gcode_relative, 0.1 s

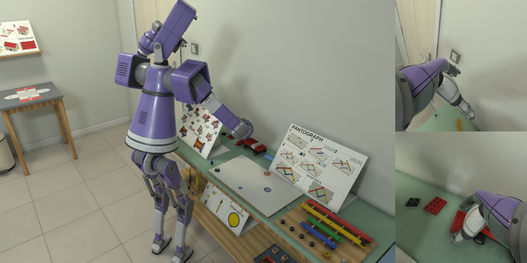R 478 -250 17, 9 37 -93, 97 -23 0, 76, tips 15 2 124, 24 93 125, 6 93 125, -10 40 66. L 531 226 581, 41 -64 -65, -81 -58 6, 96, tips 15 12 123, 21 -106 124, 4 -106 125, -13 -107 122. Base. Camera -1012 -928 981, 72 50 -48, 56 -83 -1

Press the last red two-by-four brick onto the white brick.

T1 G91 G1 X-0.1 Y-0.4 Z-3.3 A0.0 B0.0 C0.0 S65.1
